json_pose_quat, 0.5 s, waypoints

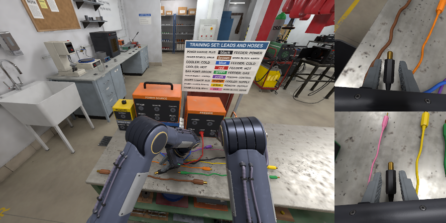R 549 -373 62, 18 -62 -77, -96 -27 0, 29. L 413 68 62, -23 60 -76, 93 36 0, 29. Base. Camera 60 8 690, 80 8 -59, 10 -100 0
{"right": {"position": [0.549, -0.373, 0.062], "rotation": [0.206, 0.750, -0.566, 0.273], "gripper": 0.029}, "left": {"position": [0.413, 0.068, 0.062], "rotation": [0.283, -0.530, -0.775, -0.196], "gripper": 0.029}, "base": [0.000, 0.000, 0.000]}

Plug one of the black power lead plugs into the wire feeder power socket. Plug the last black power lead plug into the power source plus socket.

{"right": {"position": [0.550, -0.374, 0.017], "rotation": [0.214, 0.732, -0.589, 0.266]}, "left": {"position": [0.413, 0.067, 0.017], "rotation": [0.282, -0.528, -0.778, -0.191]}}
